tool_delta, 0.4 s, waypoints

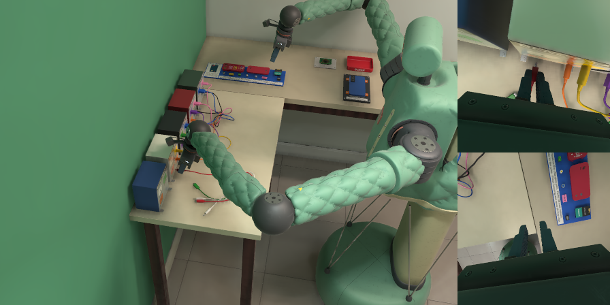R 208 1165 1872, -26 96 5, 19 0 98, 23. L -166 1319 1326, -34 94 7, 18 0 98, 10. Base. Camera 1366, 1 68 73, 100 -1 0

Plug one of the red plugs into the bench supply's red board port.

R501500501500501500500 L502499502500500500490 B500500500
